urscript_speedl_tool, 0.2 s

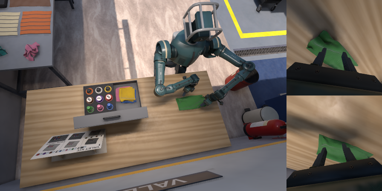R 510 1207 438, 0 97 -25, 73 17 67, 50. L 664 1199 348, -11 99 -6, -70 -12 -71, 50. Base. Camera 1287, 9 94 32, 99 -10 0

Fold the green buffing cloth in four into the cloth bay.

speedl(in_tool([-0.030, 0.045, 0.010, -0.01, 0.06, 0.55]), a=5) # right
rq_move(140) # right
speedl(in_tool([-0.004, 0.074, 0.029, 0.19, -0.16, 0.56]), a=5) # left
rq_move(138) # left
set_base([0.000, 0.000, 0.00])
